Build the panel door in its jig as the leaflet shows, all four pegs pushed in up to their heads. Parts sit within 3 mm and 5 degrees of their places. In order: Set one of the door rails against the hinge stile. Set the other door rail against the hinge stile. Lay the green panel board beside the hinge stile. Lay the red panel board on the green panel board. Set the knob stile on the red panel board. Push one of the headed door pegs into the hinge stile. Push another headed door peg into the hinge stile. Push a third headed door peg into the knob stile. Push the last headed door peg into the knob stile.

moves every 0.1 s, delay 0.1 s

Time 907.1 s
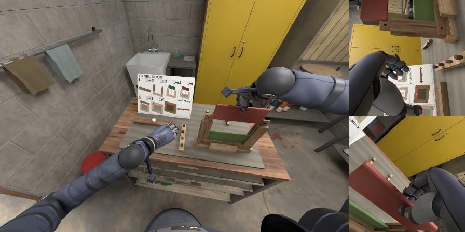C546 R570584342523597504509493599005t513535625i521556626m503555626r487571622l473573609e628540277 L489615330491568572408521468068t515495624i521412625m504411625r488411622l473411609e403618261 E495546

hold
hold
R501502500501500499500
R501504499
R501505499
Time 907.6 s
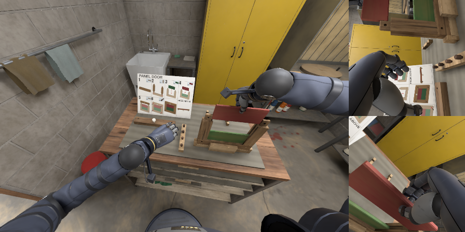C546 R570585342523597505509493599005t513535625i521556626m503555626r487571622l473573609e628540277 L489615330491568572408521468068t515495624i521412625m504411625r488411622l473411609e403618261 E495546

R500505500
R500505500
R500505500e499497500
R500505500e499497500
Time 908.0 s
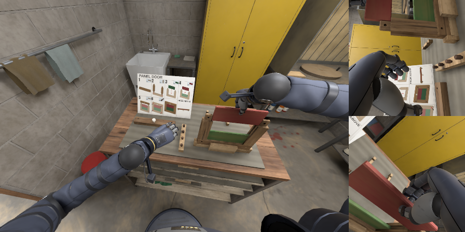C546 R570587342524597505509492599005t513535625i521556626m503555626r487571622l473573609e628541277 L489615330491568572408521468068t515495624i521412625m504411625r488411622l473411609e403618261 E495546

R499504499
R499503499
hold
hold
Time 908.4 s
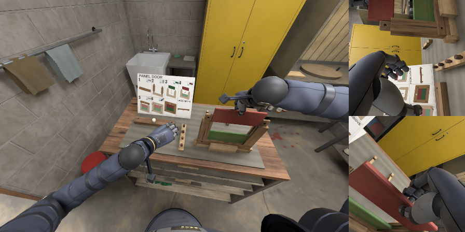C546 R570589342524597505509492599005t513535625i521556626m503555626r487571622l473573609e628540277 L489615330491568572408521468068t515495624i521412625m504411625r488411622l473411609e403618261 E495546

hold
R500506500
R500514500
R500521500
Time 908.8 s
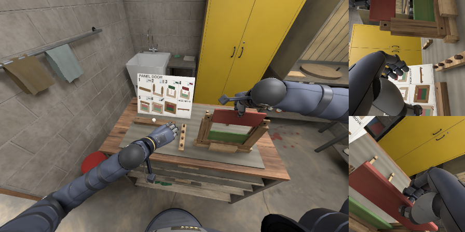C546 R570592342524597505509492599005t513535625i521556626m503555626r487571622l473573609e628541277 L489615330491568573408521468068t515495624i521412625m504411625r488411622l473411609e403618261 E495546

R500526500
R500525499
R500521499
R500515500
